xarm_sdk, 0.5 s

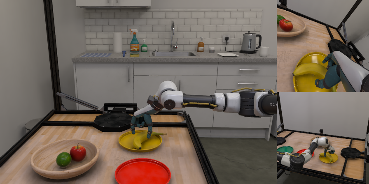R 509 -601 796, 6 14 -99, 85 -52 -2, 40, tips 15 8 125, 15 84 125, 6 44 74, -10 40 66, -21 39 60. Camera 482 369 1261, 4 -96 -28, -100 -4 0
arm.set_servo_cartesian([509.0, -600.6, 796.3, -178.8, -8.9, 58.2])
arm.set_gripper_position(358)
arm.move_thumb(15.2, 8.5, 124.6)
arm.move_index(15.1, 84.1, 125.4)
arm.move_middle(5.9, 43.7, 74.0)
arm.move_ring(-10.0, 40.0, 65.9)
arm.move_little(-21.1, 39.3, 59.7)

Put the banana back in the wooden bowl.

arm.set_servo_cartesian([508.6, -600.7, 780.6, -179.2, -9.4, 58.3])
arm.set_gripper_position(284)
arm.move_thumb(15.1, 14.6, 124.5)
arm.move_index(15.1, 79.9, 125.3)
arm.move_middle(6.9, 43.7, 74.4)
arm.move_ring(-9.9, 39.5, 65.8)
arm.move_little(-21.3, 39.3, 60.1)
